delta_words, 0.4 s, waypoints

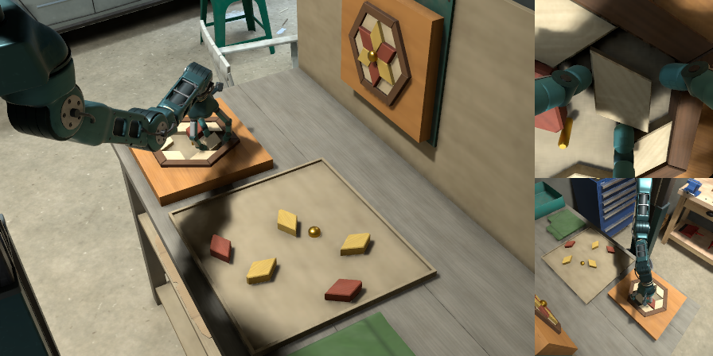R -221 1051 1523, 16 99 -1, 43 -8 -90, 60, tips 0 -37 152, 35 20 152, -33 19 152. Base. Camera 1098, -4 62 78, 100 6 0

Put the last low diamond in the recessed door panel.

R right 14 up 4 near 1 tipnear 1 tipright 9 close 1t500499500i499499500m500500500 B500500500
